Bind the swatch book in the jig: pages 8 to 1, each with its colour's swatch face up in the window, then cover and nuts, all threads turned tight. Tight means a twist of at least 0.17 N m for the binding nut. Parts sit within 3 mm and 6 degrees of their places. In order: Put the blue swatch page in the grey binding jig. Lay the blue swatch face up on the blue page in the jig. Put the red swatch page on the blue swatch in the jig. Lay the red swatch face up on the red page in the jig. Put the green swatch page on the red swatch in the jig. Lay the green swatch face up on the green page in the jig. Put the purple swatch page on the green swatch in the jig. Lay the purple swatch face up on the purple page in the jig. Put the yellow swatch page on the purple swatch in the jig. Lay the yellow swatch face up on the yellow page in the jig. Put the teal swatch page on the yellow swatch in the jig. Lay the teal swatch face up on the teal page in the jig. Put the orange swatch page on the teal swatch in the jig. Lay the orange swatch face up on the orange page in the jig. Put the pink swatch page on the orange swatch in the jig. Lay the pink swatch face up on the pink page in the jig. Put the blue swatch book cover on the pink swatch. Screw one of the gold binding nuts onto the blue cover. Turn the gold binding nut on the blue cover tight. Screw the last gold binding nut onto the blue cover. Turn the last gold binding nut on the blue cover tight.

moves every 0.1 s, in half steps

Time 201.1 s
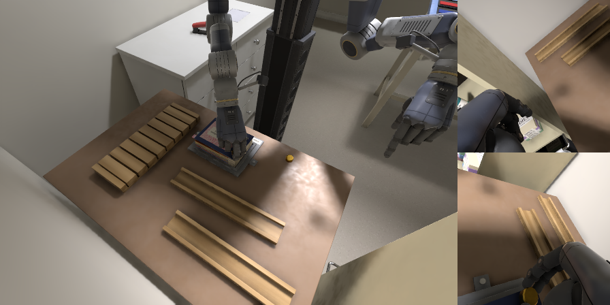C552 R505625355501600496511496401017t515529624i524560626m506563625r490541558l479540553e492584459 L597595341500600500555500584063t515507624i515401626m506456574r490460566l479461559e601578429

R494498502500598502500e570492500
R496498504500592502500t502506498i499495498m500494498e565484486
R498498506498556502500t500502500i500498500m500498500
R496498504498510502500t499500500i500501500m500501500r500499500l500499501
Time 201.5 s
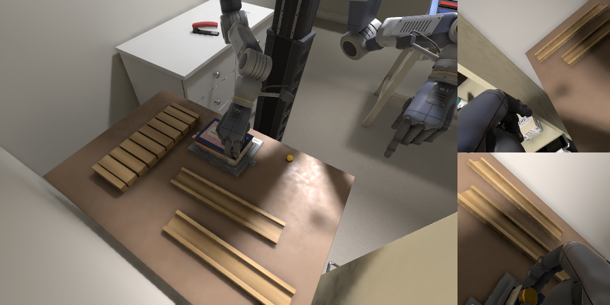C552 R505625354499600496453496412018t515528624i524561626m506563626r490542557l478541552e503582458 L597595341500600500555500584063t515507624i515401626m506456574r490460566l479461559e601578429

R494498504500460502500t500498500i500502500m500502500e473508510
R496500504500422500500t500497500i499503500m500504500e445514513
R498500504500406500500t500497500i499503500m500504500e436510506
R500498502500404500500e437502490
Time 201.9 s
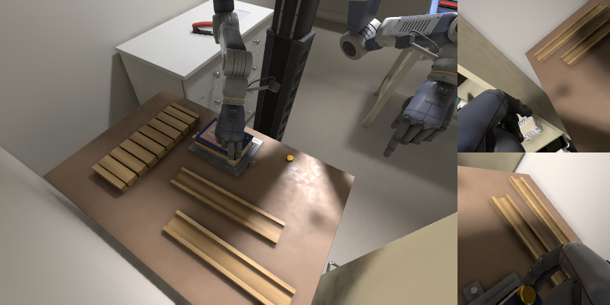C552 R504625355500600496497496400025t515526624i524565626m506567626r490541557l478540553e494584460 L596595342500600500555500584063t515507624i515401626m506456574r490460566l479461559e601578429

R502498502500404500500i500501499e440494474
R500500502498404498500
R498500502498404498500t499500500
R498500502498396498500
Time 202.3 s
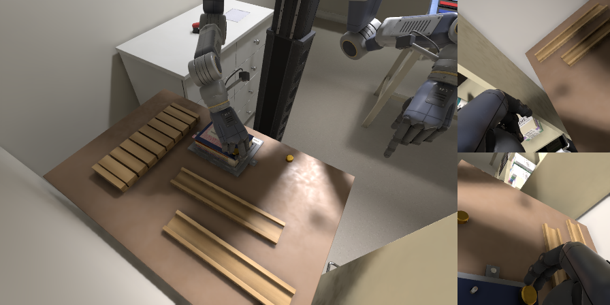C552 R505625355502600497563497422027t516525624i524566625m506568626r490541557l478540553e484582451 L597595341500600500555500584063t515507624i515401626m506456574r490460566l479461559e601578429

R498500500500390498500
R498498500498398498500
R496498500498408498500t498499500
R496500502500428498500
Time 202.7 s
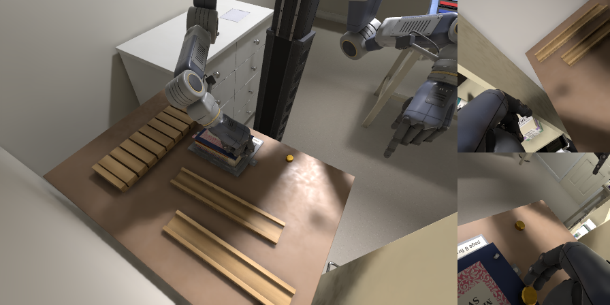C552 R505625355504600500599496487026t516526624i524566625m506568626r490541557l478540553e478569430 L597595341500600500555500584063t515507624i515401626m506456574r490460566l479461559e601578429

R498500502500462498500
R500502504t498499500
R498502504
hold
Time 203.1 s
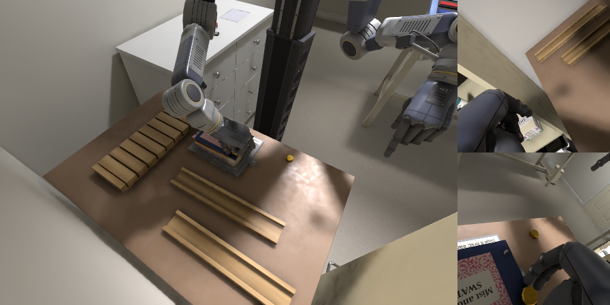C552 R505625355504600501600496504027t514525624i524566625m506568626r490541557l478540553e478564424 L597595341500600500555500584063t515507624i515401626m506456574r490460566l479461559e601578429

hold
hold
Rt500503501i500495500m500494500r500499509l501499507
Rt500503501
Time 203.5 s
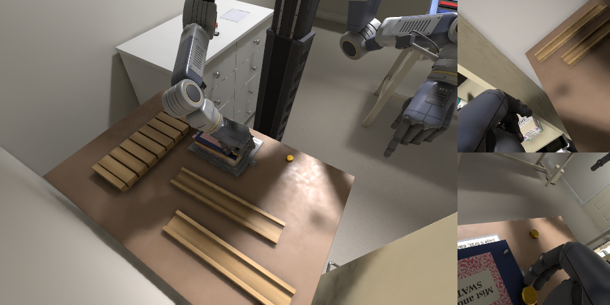C552 R505625355504600501600496504026t515525624i524565626m506567626r491540559l478539554e478564424 L597595341500600500555500584063t515507624i515401626m506456574r490460566l479461559e601578429

Rt500504501i500494500m500494500
Rt500506500i499500500m500499500
Rt500507499m500500499
Rt500508499
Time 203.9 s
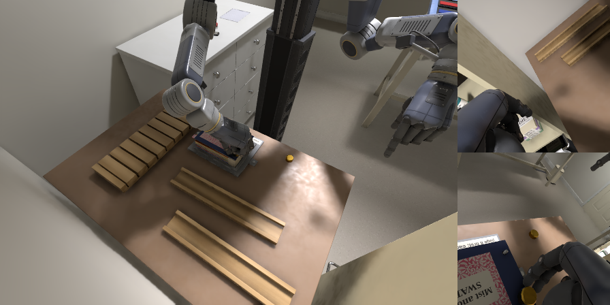C552 R505625355504600501600496504021t515529625i524564626m506564626r490540566l479539560e478564424 L597595341500600500555500584063t515507624i515401626m506456574r490460566l479461559e601578429

Rt500505499i500495499m500496499
Rt501516495i499489496m499490496r500501498l500500498
Rt503527490i498483494m499484493r500500497
Rt504531487i497482493m499483492l501500497
Ri497484494r500500497
Rr500500497l501501497
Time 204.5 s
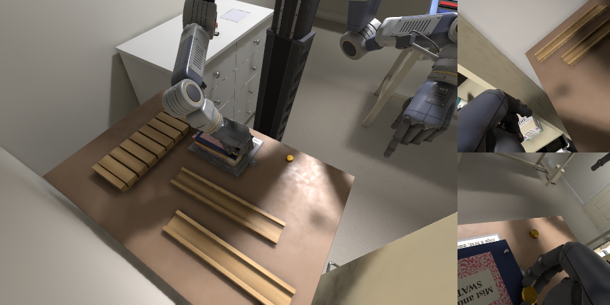C552 R505625355504600501600496504016t515531624i525562625m506562625r491540563l479539557e478564424 L597595341500600500555500584063t515507624i515401626m506456574r490460566l479461559e601578429

Rr500500497
hold
Ri496484494r500500497l500500498
R500502504500512498500
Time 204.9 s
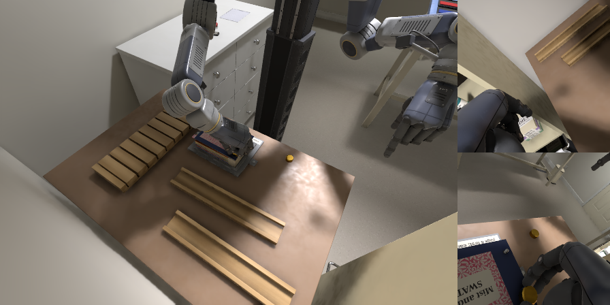C552 R505625355504600501600496503016t515531624i524562625m506562625r491540559l479540553e478564424 L597595341500600500555500584063t515507624i515401626m506456574r490460566l479461559e601578429

R500502504500536498500
R500502502498554498500r499501498l500501498
R498502502498560498500
R498502502500562498500
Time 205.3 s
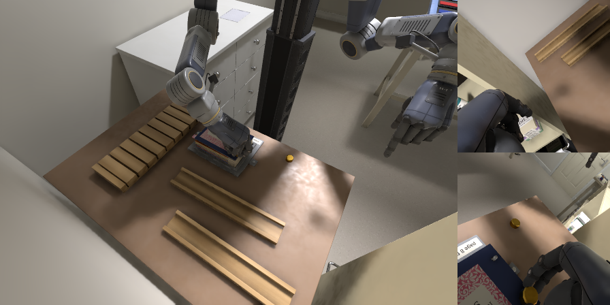C552 R505625355504600499594496466015t508532623i524561625m506563625r490541557l479541551e479573436 L597595342500600500555500584063t515507624i515401626m506456574r490460566l479461559e601578429

R498502502500562498500t511529488r500502499l500501499
R498500502498550498500
R498500502498526498500t515528489m499483492
R498500500
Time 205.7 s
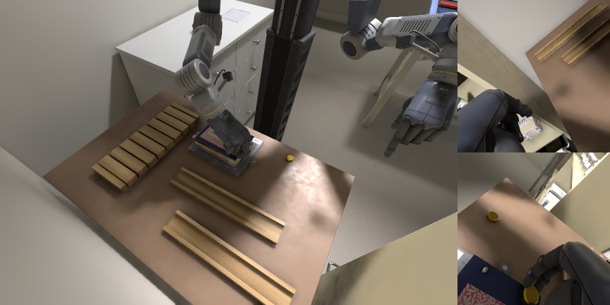C552 R505625355503600498581496442014t507533623i524561625m505563626r490542556l478542551e481579445 L597595341500600500555500584063t515507624i515401626m506456574r490460566l479461559e601578429

Rt517528489i497484494r500501500
hold
R500500502500510498500
R500500502500524498500
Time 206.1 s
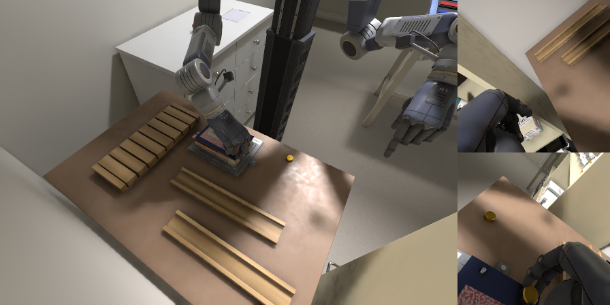C552 R505625355503600498578496438014t509533623i525561625m504562626r490543556l478542551e482579445 L597595341500600500555500584063t515507624i515401626m506456574r490460566l479461559e601578429

R500500502498534500500t517528488i496482493
R500500504498538500500
R500500502498540498500
R500500502498540498500
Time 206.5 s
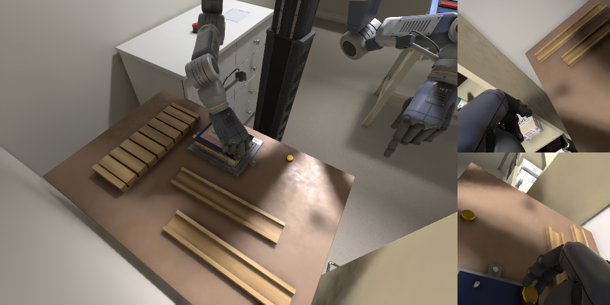C552 R505625355502600497558496419014t510533623i525562626m504562625r490543556l478542551e484582452 L597595341500600500555500584063t515507624i515401626m506456574r490460566l479461559e601578429

R500500502498532498500
Rt517529488i495481492
hold
hold
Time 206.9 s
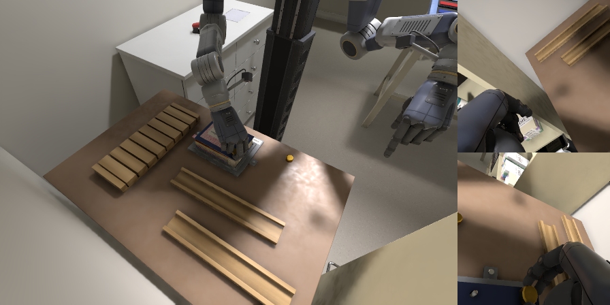C552 R505625355502600496550496414015t511532623i524562626m504561625r490543556l478542551e485583454 L597595341500600500555500584063t515507624i515401626m506456574r490460566l479461559e601578429

R500500502498518500500
R500500504500534500500
R506502508500536498500i497476490m501499500
R508500506498536498500i497474490m501507505
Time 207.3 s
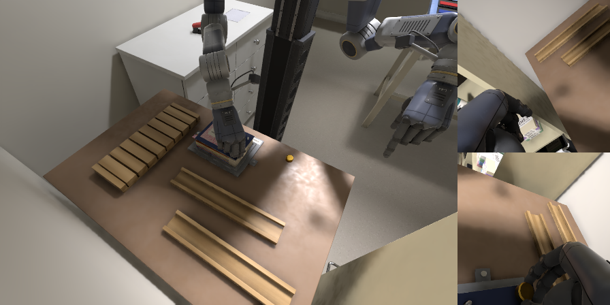C552 R504625355501600496530496405008t514534624i522565626m505548619r490543556l478542551e486584457 L596595341500600500555500584063t515507624i515401626m506456574r490460566l479461559e601578429

R508502506498538498500i498475490m501509505
R510502505500536498500t511527487i499475490m501506503
R512500503500522500500t511525489i498476490m500495497
hold
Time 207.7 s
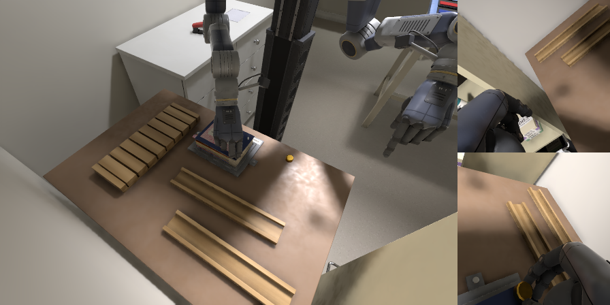C552 R503625355500600496509496401008t514535623i524564626m506551621r490543556l478542551e488584459 L596595341500600500555500584063t515507624i515401626m506456574r490460566l479461559e601578429

hold
hold
R502498502500500500500t513524489i495476490m500501500
hold
Ri495477491
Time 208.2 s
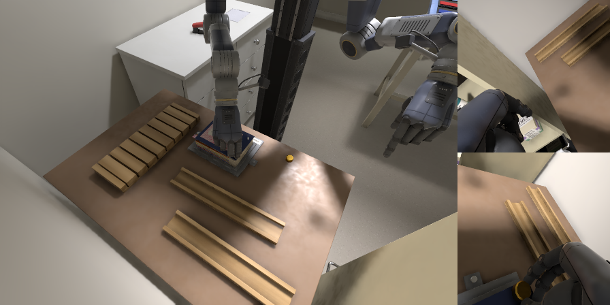C552 R502625355499600496509496400006t515535623i524564626m506548619r490543556l478542551e488584459 L596595341500600500555500584063t515507624i515401626m506456574r490460566l479461559e601578429

hold
R500498502500500500500
hold
hold
